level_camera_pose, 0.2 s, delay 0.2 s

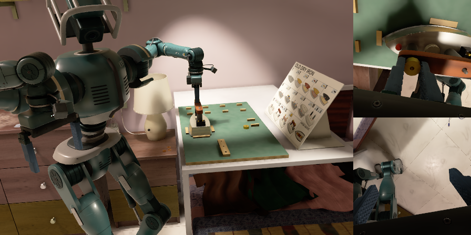R -303 328 616, 0 100 0, -56 0 -83, 110. L 69 455 1334, 0 100 0, -4 0 -100, 23. Base. Camera 603, -2 38 93, 100 6 0
R424582404500600500444500417110 L517614584500600500496500400023 B500500500

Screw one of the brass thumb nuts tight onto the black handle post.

L517614584500600500421500438015
